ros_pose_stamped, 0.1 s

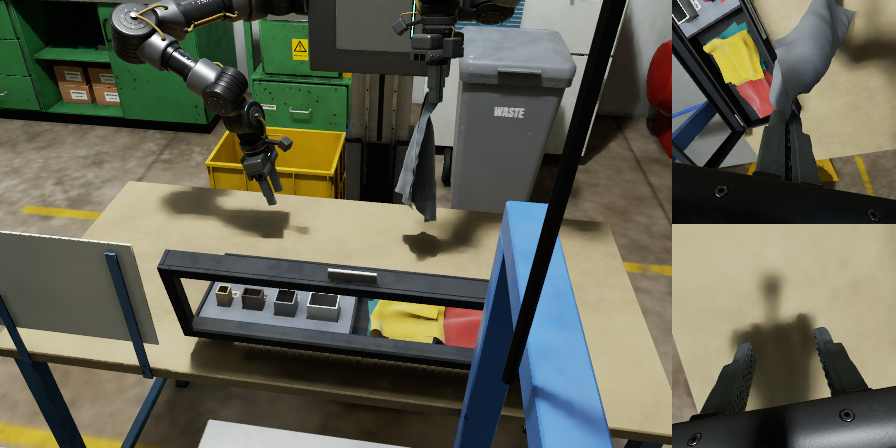R 378 -227 113, 2 28 -96, 100 -2 2, 52. L 426 136 410, 26 5 -96, -75 64 -17, 2. Base. Camera 1513 84 884, -80 -11 -60, -14 99 0
right_pose: {position: {x: 0.3776, y: -0.2273, z: 0.1127}, orientation: {x: -0.707, y: -0.692, z: -0.108, w: 0.095}}
right_gripper: {position: 0.0518}
left_pose: {position: {x: 0.4263, y: 0.1356, z: 0.4104}, orientation: {x: -0.426, y: 0.895, z: -0.031, w: 0.129}}
left_gripper: {position: 0.0017}
base: {forward: 0.0000, left: 0.0000, turn_left: 0.000}

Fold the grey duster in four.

right_pose: {position: {x: 0.3788, y: -0.2209, z: 0.1163}, orientation: {x: -0.704, y: -0.688, z: -0.129, w: 0.116}}
right_gripper: {position: 0.0488}
left_pose: {position: {x: 0.4276, y: 0.1351, z: 0.4113}, orientation: {x: -0.370, y: 0.919, z: -0.039, w: 0.127}}
left_gripper: {position: 0.0003}
